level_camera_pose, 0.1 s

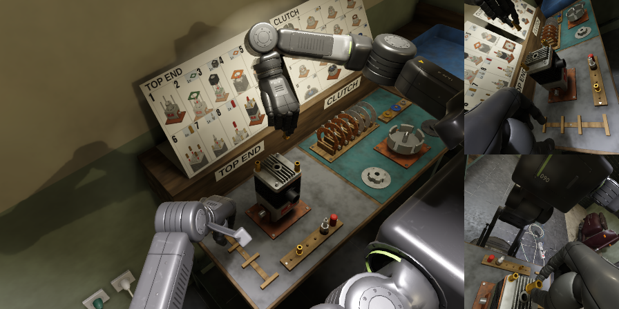R 73 607 654, -1 100 0, 35 0 -94, 1, tips 15 36 124, 16 58 126, 7 45 62, -10 43 56, -22 42 51. L -82 695 420, 0 100 0, -37 0 -93, 13, tips 15 -27 124, 15 -67 126, 7 -43 74, -10 -40 66, -21 -39 60. Base. Camera 1787, -7 72 69, 100 10 0
R518652413499600500535500406001t500500500i500500500m500500500r500500500l500500500 L480674355500600500463500407013t500500500i500500500m500500500r500500500l500500500 B500500500

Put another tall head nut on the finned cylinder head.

R515653418500600501557501418000t502514495i503486495r500499500
